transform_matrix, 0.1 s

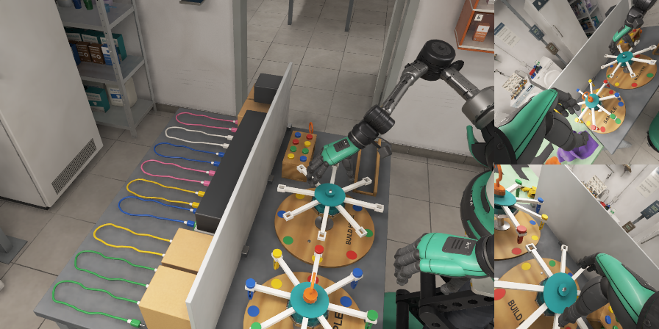R 460 -55 196, 1 3 -100, 91 42 2, 96, tips 15 -12 123, 21 106 124, 4 107 126, -13 107 121, -28 103 103. L 267 355 417, 0 0 -100, -94 35 0, 46, tips 15 -16 125, 21 -77 126, 4 -77 125, -12 -78 122, -28 -80 109. Base. Camera 451 790 1023, 22 -70 -68, -96 -29 -1
right matrix: -0.424 0.906 0.006 0.460 0.905 0.424 0.027 -0.055 0.022 0.017 -1.000 0.196; gripper: 0.096; thumb: 0.015 -0.012 0.123; index: 0.021 0.106 0.124; middle: 0.004 0.107 0.126; ring: -0.013 0.107 0.121; little: -0.028 0.103 0.103
left matrix: -0.351 -0.936 0.001 0.267 -0.936 0.351 -0.001 0.355 0.000 -0.001 -1.000 0.417; gripper: 0.046; thumb: 0.015 -0.016 0.125; index: 0.021 -0.077 0.126; middle: 0.004 -0.077 0.125; ring: -0.012 -0.078 0.122; little: -0.028 -0.080 0.109
base: 0.000 0.000 0.000

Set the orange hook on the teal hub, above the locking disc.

right matrix: -0.424 0.906 0.006 0.462 0.906 0.423 0.027 -0.059 0.022 0.017 -1.000 0.197; thumb: 0.015 -0.008 0.124; index: 0.021 0.102 0.125; middle: 0.004 0.102 0.125; ring: -0.013 0.102 0.122; little: -0.028 0.099 0.105
left thumb: 0.015 -0.016 0.124; middle: 0.004 -0.076 0.125
